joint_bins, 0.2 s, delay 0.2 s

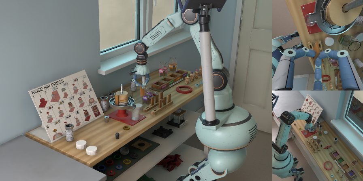R joints -17 12 112 -5 49 62, 391 117 180, -2 -2 -100, 74 -67 0, 5, tips 0 -14 132, 6 6 131, -7 6 130. Torso joints 240. Base. Camera -819 1816 1041, 55 -74 -39, -80 -60 1

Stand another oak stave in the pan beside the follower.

120 138 92 127 158 196 0 128 128 128 128 128 128 128 128 128 128 128 128 128
